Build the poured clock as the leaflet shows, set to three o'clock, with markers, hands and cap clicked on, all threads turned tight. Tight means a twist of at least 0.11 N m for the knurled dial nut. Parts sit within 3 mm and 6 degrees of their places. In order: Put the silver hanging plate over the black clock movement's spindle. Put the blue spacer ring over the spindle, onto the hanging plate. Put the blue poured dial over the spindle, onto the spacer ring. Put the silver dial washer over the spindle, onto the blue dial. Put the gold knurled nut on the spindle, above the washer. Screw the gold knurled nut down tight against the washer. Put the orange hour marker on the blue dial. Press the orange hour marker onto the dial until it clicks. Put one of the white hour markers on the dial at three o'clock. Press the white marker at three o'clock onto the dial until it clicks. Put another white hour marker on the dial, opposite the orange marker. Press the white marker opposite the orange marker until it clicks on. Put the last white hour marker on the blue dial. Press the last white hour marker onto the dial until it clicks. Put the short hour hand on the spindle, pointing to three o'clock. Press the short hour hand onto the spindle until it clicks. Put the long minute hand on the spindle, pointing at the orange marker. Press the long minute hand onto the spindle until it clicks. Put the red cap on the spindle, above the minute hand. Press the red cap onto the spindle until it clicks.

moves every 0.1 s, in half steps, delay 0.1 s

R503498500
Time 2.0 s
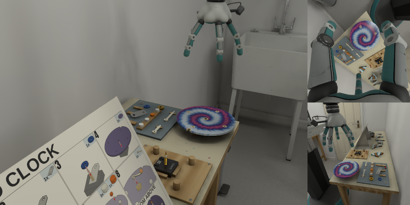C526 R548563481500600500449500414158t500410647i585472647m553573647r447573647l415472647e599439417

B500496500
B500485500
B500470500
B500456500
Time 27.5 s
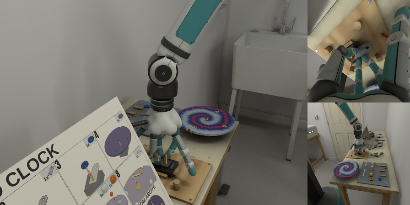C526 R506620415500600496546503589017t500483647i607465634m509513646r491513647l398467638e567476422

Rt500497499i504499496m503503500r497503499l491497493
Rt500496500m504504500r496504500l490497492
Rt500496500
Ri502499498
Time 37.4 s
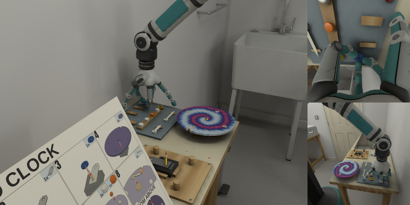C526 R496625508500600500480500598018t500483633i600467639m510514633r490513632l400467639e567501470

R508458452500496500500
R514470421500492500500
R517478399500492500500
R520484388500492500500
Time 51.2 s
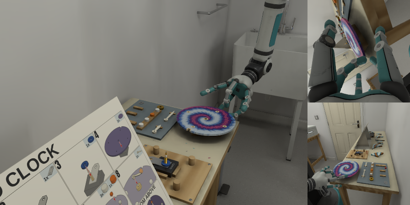C526 R566617487433542439574528439133t500408647i574476653m524533647r447573646l511504626e615491507

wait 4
R498500496
R493500492
R488500486
R485500484
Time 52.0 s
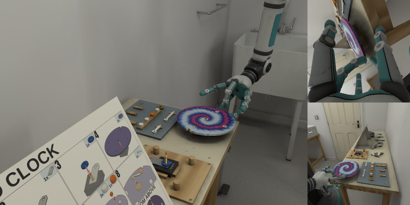C526 R565617486433542439574528439133t500408647i574476653m524533647r447573646l511504626e614491507

R485498484
R486498482i510497496
R485500479i509496496
R484500481
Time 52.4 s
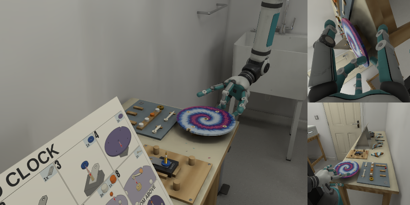C526 R562617484433543439574528438133t500408647i581475651m524533647r447573646l511504626e611490506

R489502485i503498498
R494502488
hold
R496500492
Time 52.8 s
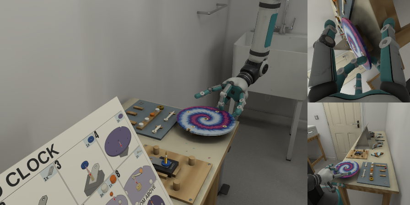C526 R560618482433544440574528438133t500408647i591470645m524533647r447573646l511504626e609490505

hold
hold
R499500492i509497494m493491500
Rm494492502
Rm494492502
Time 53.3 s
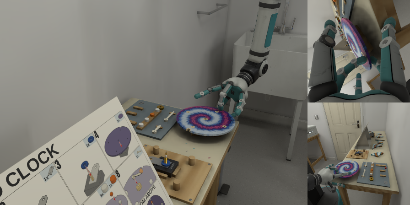C526 R560618482433544440574528438130t500408647i594470644m521530647r447573646l511504626e608490505

Ri506498496m494491501
Ri506498496m493491500l501500500
Ri506498496m493491500
Ri505498496m493491500
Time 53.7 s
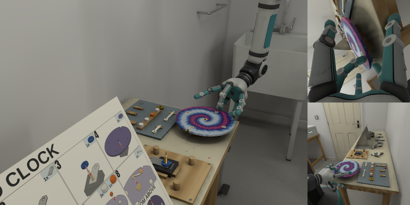C526 R559618481433543439574528439124t500408647i599468640m517522650r447573646l511503627e608490505

Rm491490498l503501498
Rm490489496l504502496
Rl505504494
Rl506506491
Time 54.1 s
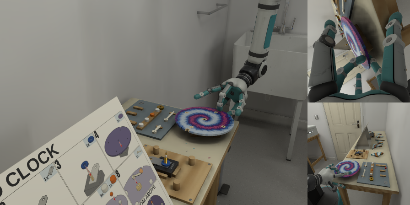C526 R559618481433542439574528439122t500408647i600467640m516519652r447573646l510502628e608491505

hold
Ri508498493m505507500l501502498
Rm505509499l502501498
Rm504510499l502499499
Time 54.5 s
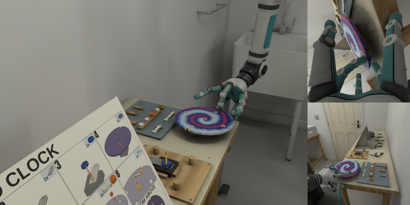C526 R559618481433542439574528439124t500408647i601467639m518521652r447573646l511505626e608491505

Ri508497493m505510498l503498499
Ri508497493m504506500l503497499
Ri508497493m502502501l504497499
Ri507498493m501499501
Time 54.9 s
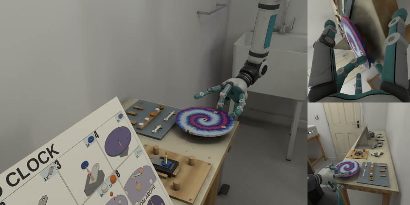C526 R559618481433542439574528439131t500408647i606465635m523531650r447573646l512503626e608491505

Ri505498495l502500498
Ri504499496l501502497
Rt500501499m499499500l500504497
Rl500506497
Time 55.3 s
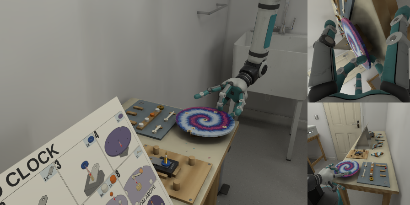C526 R559618481433542439574528439130t500408647i608465634m523530651r447573646l512502626e608491505

Rl500506497
Rl500505498
Rt500499500l501502499
R503498500l502498500
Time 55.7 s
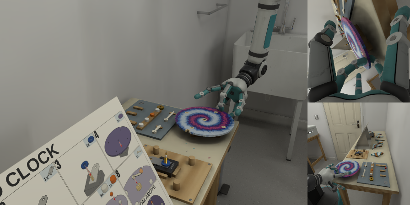C526 R559618481433542439574528439129t500409646i608465634m522529651r447573646l510507625e608491505

R504496501l503494501
R509494504l504492502
R513494509l502494501
R518496516m501502498l499500500
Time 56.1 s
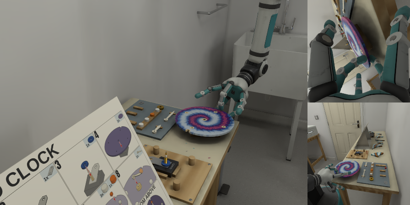C526 R561617482433542439574528439130t500408646i608465634m522529651r447573646l513501627e609490505

R523496519m502503497l498503499
R523496519m502504497l498504500
R521498518m501503497
R516500512
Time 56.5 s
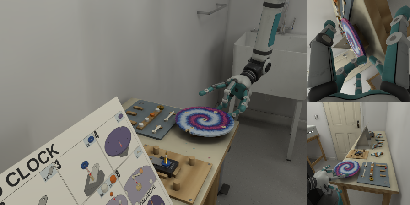C526 R565617486433542439574528439132t500408646i608465634m524532648r447573646l512503626e613490507

hold
hold
R501498498i508497493
R501498498i497501502
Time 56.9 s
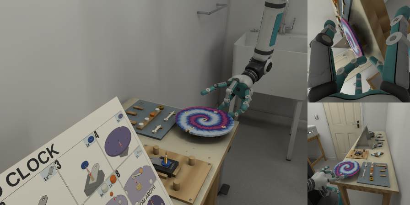C526 R566617487433542439574528439132t500408646i608465634m524533647r447573646l512504626e615490507

Ri492502506
Ri482506513
Ri478507513
Ri479507511
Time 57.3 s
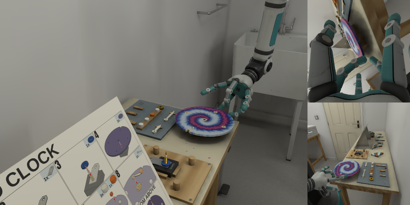C526 R566617488433542439574528439132t500408646i595469643m524533647r447573646l512504626e615490507

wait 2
Ri498501501
hold
Ri499500500
Ri499500500
